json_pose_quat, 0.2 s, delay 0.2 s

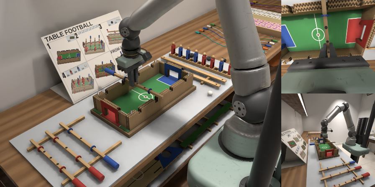R 491 42 115, 0 0 -100, 2 100 0, 9. Base. Camera -188 711 715, 57 -59 -57, -74 -67 -4
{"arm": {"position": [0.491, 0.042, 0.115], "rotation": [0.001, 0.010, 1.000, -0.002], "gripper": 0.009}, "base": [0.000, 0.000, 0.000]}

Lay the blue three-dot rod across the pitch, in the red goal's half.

{"arm": {"position": [0.491, 0.042, 0.102], "rotation": [0.000, 0.008, 1.000, -0.002], "gripper": 0.000}}
